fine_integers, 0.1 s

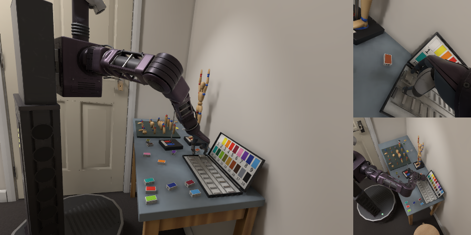R 408 -442 33, 1 0 -100, 83 -55 1, 26, tips 12 13 104, 13 66 105, 5 37 58, -9 35 51, -18 34 46. Base. Camera -197 -820 345, 72 65 -22, 69 -72 12
40763,-44233,3331,27625,14813,48,2578,1227,1312,10435,1256,6564,10518,538,3735,5816,-877,3468,5084,-1843,3355,4613,0,0,0

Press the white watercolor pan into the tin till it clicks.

39899,-43813,2795,27636,14822,32,2573,1242,1253,10432,1261,6541,10520,538,3635,6216,-880,3506,5308,-1853,3397,4833,0,10,0
